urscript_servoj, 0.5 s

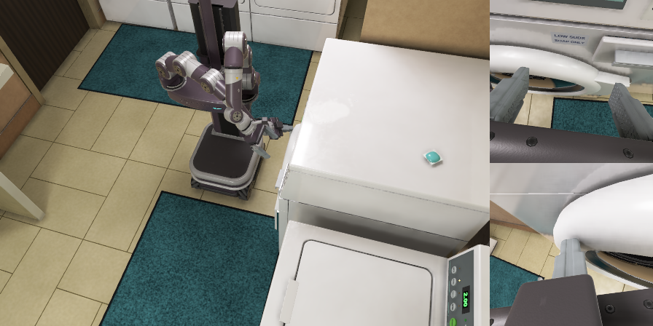R joints -67 59 23 52 83 51 -104, 136 428 741, -57 65 -51, 82 48 -31, 0. L joints 11 10 9 121 -59 49 -62, 364 395 889, -2 65 -76, 100 -6 -8, 94. Torso joints 529. Camera 1342 685 2280, -52 -22 -83, -29 95 -7
servoj([-1.1685, 1.0310, 0.4091, 0.9121, 1.4460, 0.8968, -1.8208]) # right
rq_move(255) # right
servoj([0.1994, 0.1829, 0.1634, 2.1127, -1.0240, 0.8546, -1.0861]) # left
rq_move(0) # left
set_torso([0.529])

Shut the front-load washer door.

servoj([-1.1032, 0.8666, 0.5189, 1.0502, 1.4768, 0.9254, -1.9427]) # right
rq_move(146) # right
servoj([0.1961, 0.1806, 0.1638, 2.1148, -1.0236, 0.8564, -1.0850]) # left
